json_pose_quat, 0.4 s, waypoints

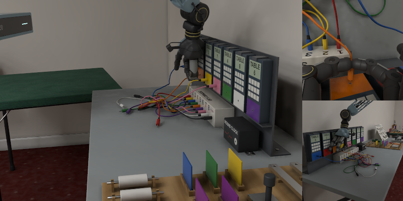R 795 253 108, -6 30 -95, -19 93 31, 0, tips 0 -13 158, 30 95 176, 0 7 161, -30 95 176. Base. Camera 705 -1193 411, -5 96 -27, 100 4 -3
{"arm": {"position": [0.795, 0.253, 0.108], "rotation": [0.012, 0.100, -0.983, -0.156], "gripper": 0.000, "thumb": [0.000, -0.013, 0.158], "index": [0.030, 0.095, 0.176], "middle": [0.000, 0.007, 0.161], "ring": [-0.030, 0.095, 0.176]}, "base": [0.000, 0.000, 0.000]}

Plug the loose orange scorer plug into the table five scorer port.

{"arm": {"position": [0.801, 0.253, 0.114], "rotation": [-0.003, 0.101, -0.982, -0.158], "thumb": [0.000, 0.007, 0.145], "index": [0.030, 0.096, 0.176], "middle": [0.000, -0.023, 0.137]}, "base": [0.000, 0.000, -0.001]}
